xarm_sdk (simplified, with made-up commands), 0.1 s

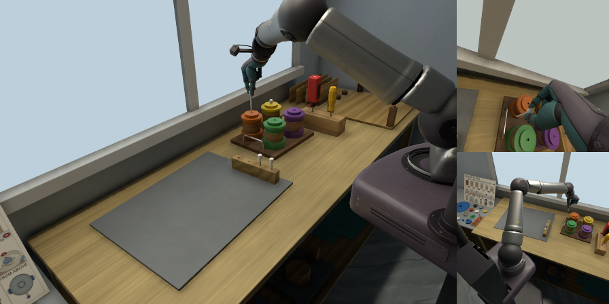R 735 2 246, -1 -1 -100, 98 -18 -1, 2, tips 15 34 125, 16 58 126, 7 44 65, -10 42 58, -22 42 53. Base. Camera -215 655 645, 76 -43 -49, -52 -85 -5
arm.set_servo_cartesian([735.3, 2.2, 246.3, -179.5, 0.4, 79.5])
arm.set_gripper_position(20)
arm.move_thumb(14.9, 33.7, 124.6)
arm.move_index(15.7, 57.5, 126.2)
arm.move_middle(6.7, 44.3, 64.8)
arm.move_ring(-9.6, 41.8, 57.8)
arm.move_little(-21.9, 41.7, 52.5)
base.move(0.0, 0.0, 0.0)

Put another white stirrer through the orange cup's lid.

arm.set_servo_cartesian([785.7, -36.5, 245.3, -179.9, 0.3, 80.5])
arm.set_gripper_position(0)
arm.move_thumb(15.9, 42.5, 121.8)
arm.move_index(17.0, 48.4, 123.1)
arm.move_middle(6.6, 44.2, 65.0)
arm.move_ring(-9.6, 41.3, 58.4)
arm.move_little(-21.7, 41.8, 52.4)
base.move(-0.1, -0.1, 0.0)
